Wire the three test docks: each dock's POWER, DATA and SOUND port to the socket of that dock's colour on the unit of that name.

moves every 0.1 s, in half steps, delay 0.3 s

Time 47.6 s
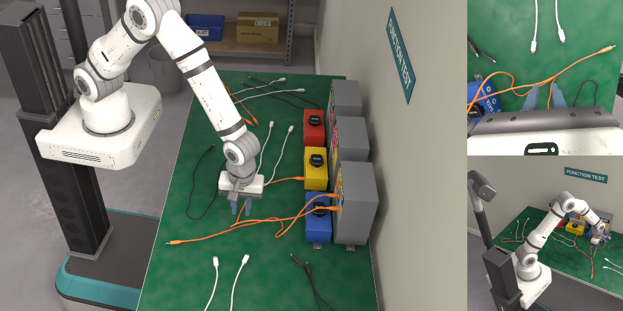C544 R498755457500600499406500533025e455626498

R411520486500572502500
R409520486500570502500
R411520486500570500500
R415518485500568500500
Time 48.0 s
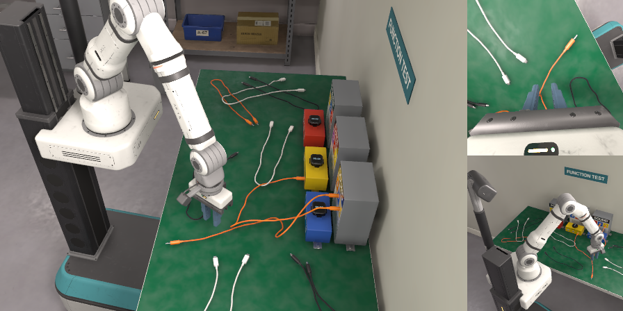C544 R481759455500600499431500573025e447623493

R421516487500562500500
R441512490500546500500
R464508494500528502500
R484504497500512502500
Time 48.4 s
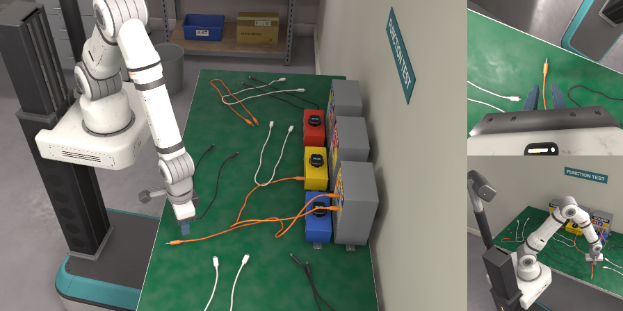C544 R461763452501600500479500598025e439623488

hold
R498500500500500500500
hold
R500502500
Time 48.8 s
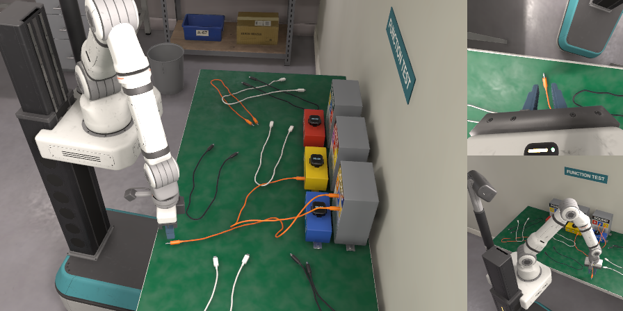C544 R457764451500600500488500599025e437623486

R504510500500498500500
R508522501498496500500
R512538501498494500500
R512546501500494500500
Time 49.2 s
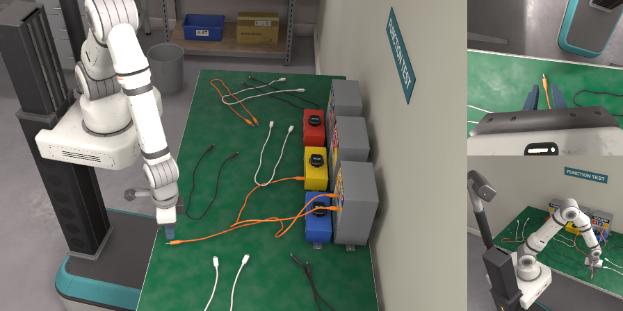C544 R458765451500600500487500599025e437623486

R508542499500496500500
R502530500500498500500
R500520500
R500514500
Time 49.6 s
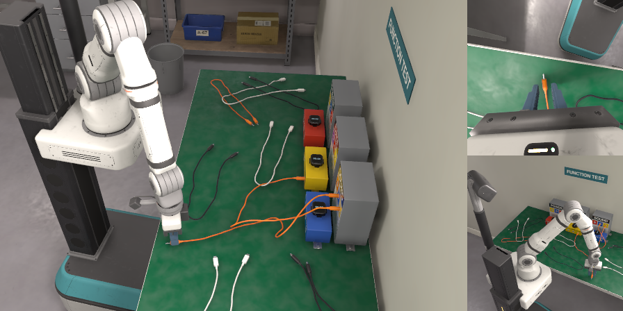C544 R460774451500600500484500599025e442629481

hold
hold
hold
R500502500500500500475
